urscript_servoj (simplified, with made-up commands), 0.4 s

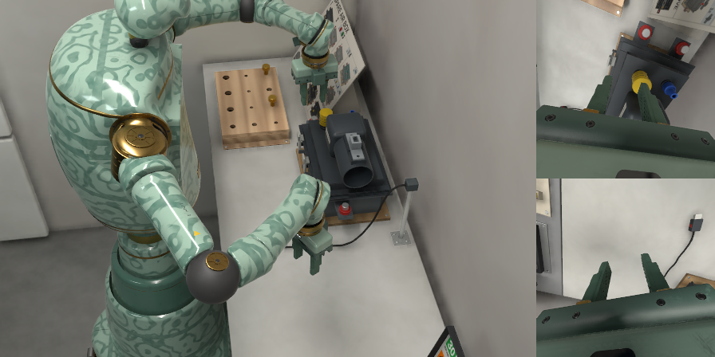R joints 84 69 -91 122 110 -99 51, 387 -309 181, 1 -1 -100, -55 84 -1, 46. L joints 75 39 -66 107 125 -131 30, 458 182 236, 0 0 -100, 99 17 0, 40. Torso joints 363. Base. Camera 245 -1229 1397, 4 70 -72, 100 -7 -1
right: servoj([1.4651, 1.1957, -1.5864, 2.1285, 1.9112, -1.7248, 0.8936])
right: rq_move(148)
left: servoj([1.3036, 0.6835, -1.1537, 1.8600, 2.1755, -2.2889, 0.5242])
left: rq_move(163)
set_torso([0.363])
set_base([0.000, 0.000, 0.0000])

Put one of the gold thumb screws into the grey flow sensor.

right: servoj([1.4661, 1.1959, -1.5865, 2.1290, 1.9120, -1.7265, 0.8946])
left: servoj([1.0792, 0.9629, -1.0422, 2.0121, 2.0336, -2.1483, 0.3414])
